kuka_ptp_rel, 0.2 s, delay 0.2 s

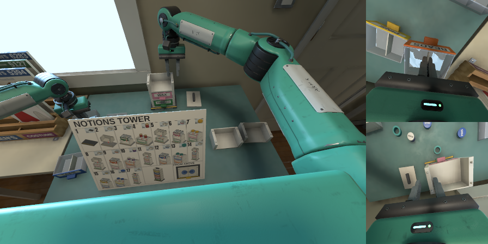R joints 91 8 -85 57 -84 101 -127, 694 -17 201, -18 2 -98, 5 100 1, 34. L joints 86 67 -97 104 86 -80 53, 550 407 74, 0 0 -100, -26 96 0, 2. Torso joints 557. Base. Head -6 54. Camera 128 -4 588, 58 -6 -81, -10 -99 0

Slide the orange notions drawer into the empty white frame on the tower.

R: PTP_REL {A1 -2.48, A2 7.78, A3 -1.33, A4 14.94, A5 -2.98, A6 -5.63, A7 25.11}
R: GRIP(49.6)
L: PTP_REL {A1 5.33, A2 -6.38, A3 -0.31, A4 -2.94, A5 3.99, A6 -3.41, A7 0.97}
L: GRIP(0.1)
SET_torso({t1 -3.3})
